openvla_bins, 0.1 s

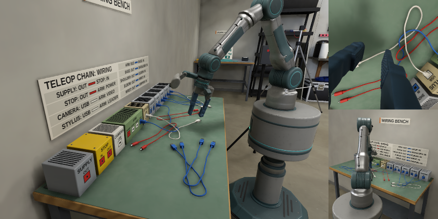R 134 15 950, -27 90 33, -96 -26 -9, 37. Base. Camera 1239, 0 -94 -34

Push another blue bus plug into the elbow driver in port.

131 137 106 128 140 133 106 128 128 128
